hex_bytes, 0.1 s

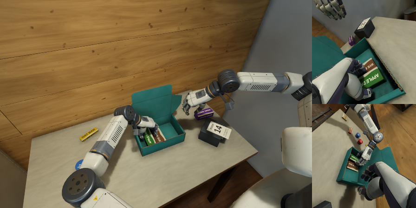R 175 532 543, -3 97 23, -100 -1 -7, 25, tips 15 27 124, 21 67 125, 4 67 125, -13 68 122, -27 69 110. L -38 690 526, 0 100 0, -91 0 -42, 54, tips 15 -12 124, 21 -81 125, 4 -81 126, -12 -82 122, -28 -84 109. Base. Camera 743, 0 66 75, 100 0 0

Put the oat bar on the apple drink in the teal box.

800800800800800800BDE80080080080080080080080080080080080080080080083A84E70D7FF7FF715841800800800800800800800800800800800800800800800800800800
